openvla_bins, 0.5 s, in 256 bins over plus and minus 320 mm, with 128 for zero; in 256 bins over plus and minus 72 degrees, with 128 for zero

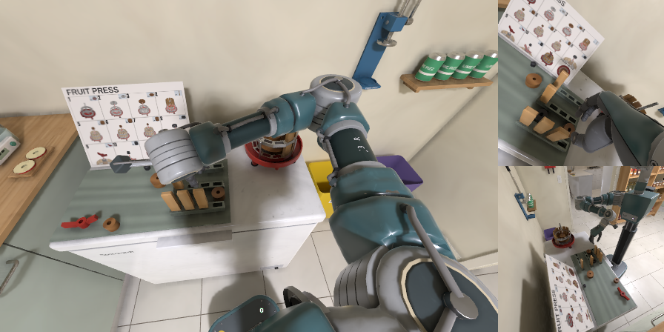R -146 29 515, 0 63 78, -13 -77 63, 28, tips 15 25 125, 23 68 126, 6 68 126, -10 40 66, -21 39 59. Base. Camera 602, 0 -63 -77

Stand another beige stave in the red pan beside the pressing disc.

127 135 133 128 128 129 75 128 128 128 128 128 128 128 128 128 128 128 128 128 128 128 128 128 128
